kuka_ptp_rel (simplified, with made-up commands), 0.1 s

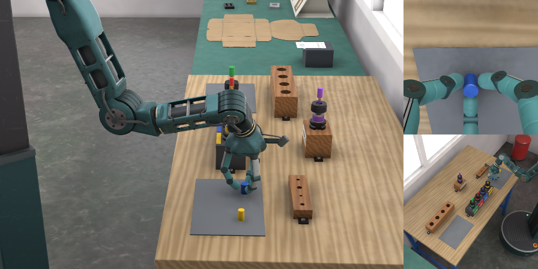R joints 48 15 90 37 -89 115, 403 -261 28, -1 0 -100, -93 -37 1, 22, tips 0 -19 152, 17 10 152, -17 10 152. Torso joints 761. Base. Camera -518 -1400 849, 52 74 -42, 82 -57 -1

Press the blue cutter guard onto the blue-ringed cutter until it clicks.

GRIP(13.4)
SET_thumb({thumb_x 0.0, thumb_y 1.5, thumb_z 0.0})
SET_index({index_x -1.1, index_y -0.6, index_z 0.0})
SET_middle({middle_x 1.1, middle_y -0.6, middle_z 0.0})
